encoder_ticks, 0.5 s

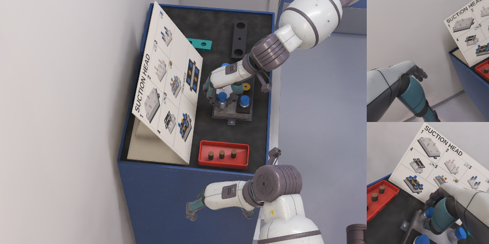R joints 8 118 41 122 83 -61 59, 693 -309 1031, 3 -1 -100, 100 -4 3, 20, tips 21 39 153, 34 79 154, 9 80 154. L joints 146 46 -74 116 80 -97 67, 683 124 1140, 0 0 -100, -100 0 0, 119, tips 22 14 152, 30 -130 154, 6 -130 154. Torso joints 267. Base. Camera 709 729 2489, 6 -54 -84, -100 -8 -2
2137,3389,2515,3432,2987,1350,2717,20,21,39,153,34,79,154,9,80,154,3706,2576,1202,3365,2956,939,2810,119,22,14,152,30,-130,154,6,-130,154,267,0,0,2048

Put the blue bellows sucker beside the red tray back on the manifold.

2131,3388,2510,3437,2975,1357,2725,21,21,37,153,34,80,154,9,81,154,3705,2576,1202,3364,2956,940,2810,119,22,14,152,30,-130,154,6,-130,154,267,0,0,2048
